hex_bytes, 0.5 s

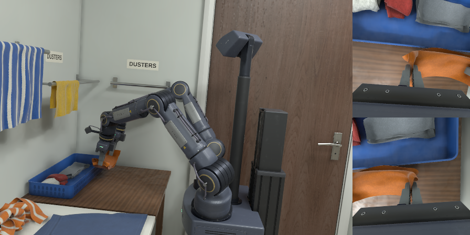R -301 437 1662, -21 98 -6, 9 8 99, 4. L -316 438 1487, -19 96 20, 8 -19 98, 5. Base. Camera 552, 1 13 99, 100 -8 0

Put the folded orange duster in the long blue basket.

A9199A85C7B693A7E9FF0A679978D17389317DAFDB800800800
